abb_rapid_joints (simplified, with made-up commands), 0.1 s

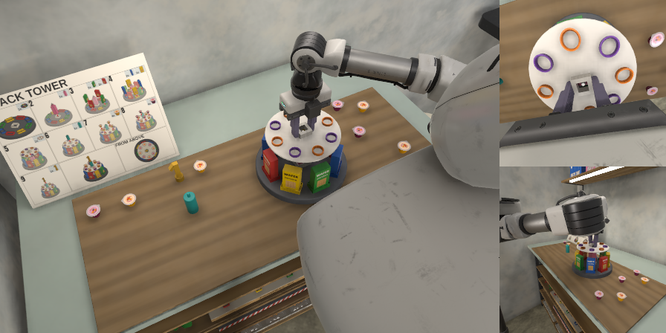R joints 70 98 -79 119 -77 95 50, 647 -67 160, 0 0 -100, 0 -100 0, 33. Torso joints 603. Base. Camera 82 297 862, 58 -22 -78, -42 -91 -6
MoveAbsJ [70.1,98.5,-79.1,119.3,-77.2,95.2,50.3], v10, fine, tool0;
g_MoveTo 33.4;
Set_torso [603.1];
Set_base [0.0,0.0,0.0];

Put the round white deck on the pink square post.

MoveAbsJ [70.1,98.3,-79.5,119.4,-77.5,95.0,50.3], v20, fine, tool0;
g_MoveTo 23.6;
